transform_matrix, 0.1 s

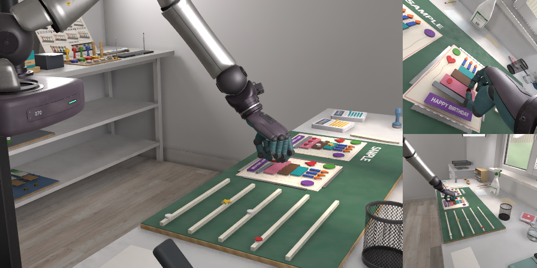R 576 326 783, 1 -1 -100, 99 -17 1, 2, tips 18 33 107, 19 57 108, 7 44 68, -10 41 60, -21 40 54. Camera 870 -883 1216, -36 89 -28, 93 37 -1
matrix: 0.171 0.985 0.005 0.576 0.985 -0.171 -0.006 0.326 -0.005 0.006 -1.000 0.783; gripper: 0.002; thumb: 0.018 0.033 0.107; index: 0.019 0.057 0.108; middle: 0.007 0.044 0.068; ring: -0.010 0.041 0.060; little: -0.021 0.040 0.054

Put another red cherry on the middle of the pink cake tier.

matrix: 0.171 0.985 0.005 0.581 0.985 -0.171 -0.001 0.343 -0.001 0.005 -1.000 0.768; gripper: 0.000; thumb: 0.018 0.035 0.105; index: 0.019 0.053 0.106
